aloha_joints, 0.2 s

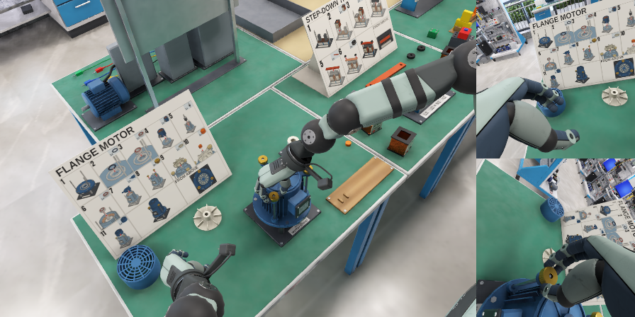R joints 119 23 54 98 27 -9 -63, 529 -21 183, -1 0 -100, 57 82 0, 16, tips 8 25 103, 20 53 105, 5 54 105, -8 34 53. L joints 126 65 59 128 54 23 3, 502 225 229, 22 -46 -86, -90 -43 0, 38, tips 13 -14 104, 20 -65 106, 5 -65 106, -8 -34 56. Torso joints 747. Base. Camera 179 297 902, 53 -35 -77, -64 -76 -10
[2.206, 1.135, 1.037, 2.236, 0.937, 0.409, 0.053, 0.48, 0.013, -0.014, 0.104, 0.020, -0.065, 0.106, 0.005, -0.065, 0.106, -0.008, -0.034, 0.056, 2.071, 0.406, 0.936, 1.713, 0.467, -0.154, -1.107, 0.20, 0.008, 0.025, 0.103, 0.020, 0.053, 0.105, 0.005, 0.054, 0.105, -0.008, 0.034, 0.053, 0.747, 0.000, 0.000, 0.000]

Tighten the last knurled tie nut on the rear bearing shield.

[2.205, 1.134, 1.037, 2.234, 0.936, 0.409, 0.053, 0.47, 0.013, -0.014, 0.104, 0.020, -0.065, 0.106, 0.005, -0.065, 0.106, -0.008, -0.034, 0.056, 2.095, 0.374, 0.957, 1.783, 0.576, 0.030, -0.819, 0.01, 0.017, 0.051, 0.093, 0.018, 0.040, 0.100, 0.005, 0.040, 0.099, -0.008, 0.034, 0.051, 0.747, 0.000, 0.000, -0.001]
